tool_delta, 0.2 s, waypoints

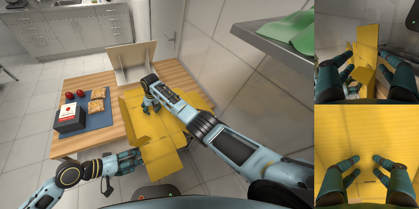R -32 594 423, 0 100 1, -95 0 -31, 28, tips 18 -23 131, 19 22 131, -19 23 131, -19 -23 131. L -93 541 121, 78 57 26, -53 82 -21, 60, tips 19 38 131, 19 -38 131, -19 -38 131, -19 38 132. Base. Head -6 52. Camera 1511, 0 79 62, 100 0 0

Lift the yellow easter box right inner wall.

R501499506500501500504t500500500i500504501m500499500r500501500 L530527532521495500500i500500500m500499500 B500500500
